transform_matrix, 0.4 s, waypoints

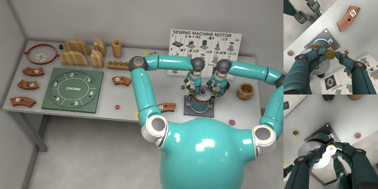R 416 -70 179, 0 0 -100, -50 -86 0, 22, tips 0 -20 146, 12 18 147, -12 19 147. L 415 58 178, 0 0 -100, 64 77 0, 21, tips 0 20 146, 12 -19 147, -12 -19 147. Base. Camera -562 209 1668, 52 7 -85, 12 -99 -1
right matrix: 0.865 -0.502 0.001 0.416 -0.502 -0.865 0.002 -0.070 0.000 -0.002 -1.000 0.179; gripper: 0.022; thumb: 0.000 -0.020 0.146; index: 0.012 0.018 0.147; middle: -0.012 0.019 0.147
left matrix: -0.767 0.641 0.003 0.415 0.641 0.767 0.002 0.058 -0.001 0.003 -1.000 0.178; gripper: 0.021; thumb: 0.000 0.020 0.146; index: 0.012 -0.019 0.147; middle: -0.012 -0.019 0.147
base: 0.000 0.000 0.000

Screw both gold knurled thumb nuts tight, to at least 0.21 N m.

right matrix: 0.676 -0.737 0.000 0.417 -0.737 -0.676 0.001 -0.071 -0.001 -0.001 -1.000 0.179; gripper: 0.005; thumb: 0.000 -0.009 0.142; index: 0.012 0.010 0.144; middle: -0.012 0.010 0.144
left matrix: -0.535 0.845 0.004 0.414 0.845 0.535 0.000 0.058 -0.002 0.003 -1.000 0.178; gripper: 0.004; thumb: 0.000 0.006 0.141; index: 0.012 -0.012 0.144; middle: -0.012 -0.010 0.144
